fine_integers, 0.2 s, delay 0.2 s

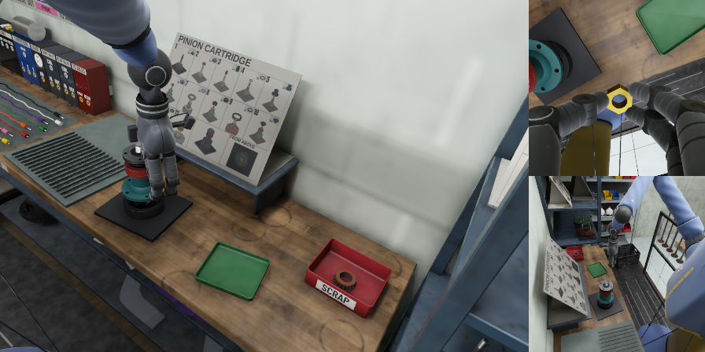R 576 -41 220, 0 0 -100, 18 -98 0, 20, tips 0 -21 176, 15 23 178, -15 21 177. Base. Camera 528 -716 744, 33 74 -59, 94 -33 11
57611,-4075,21990,-31245,-2882,68,2047,0,-2081,17583,1517,2297,17778,-1517,2136,17742,0,0,0

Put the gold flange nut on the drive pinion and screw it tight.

56748,1613,26973,-28478,-13184,81,589,0,-328,16907,1517,753,17223,-1517,838,17318,-1,3,1
